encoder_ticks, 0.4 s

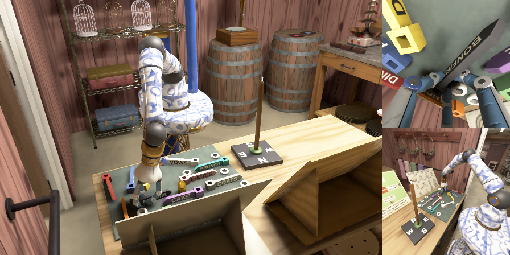R joints 33 52 12 85 -35 42 -8, 549 -294 30, 1 -26 -96, 99 13 -2, 25, tips 0 -13 148, 14 11 147, -25 17 147. Torso joints 589. Base. Camera 1335 -412 731, -82 32 -48, 38 92 -4
2422,2641,2182,3010,1647,2524,1960,25,0,-13,148,14,11,147,-25,17,147,589,0,0,2048

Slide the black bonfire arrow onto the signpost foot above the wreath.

2434,2592,2200,3022,1662,2557,1928,10,0,1,141,9,1,144,-20,7,144,589,0,0,2048
